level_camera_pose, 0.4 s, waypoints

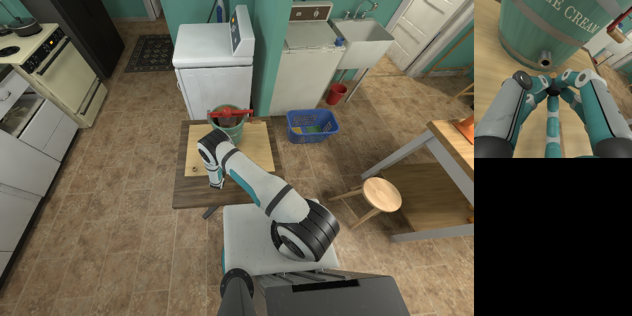R -50 954 594, 23 30 92, 89 32 -33, 19, tips 0 -16 147, 17 -6 145, 10 15 147, -10 14 146, -16 -5 147. Base. Camera 1039, 0 86 51, 100 0 0
R488739399523530592589532467019t500500500i500500500m500500500r500500500l500500500 B500500500

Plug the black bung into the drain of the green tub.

R487743404508528596589542480004t500509495i493501496m489490493r507491495l511505494
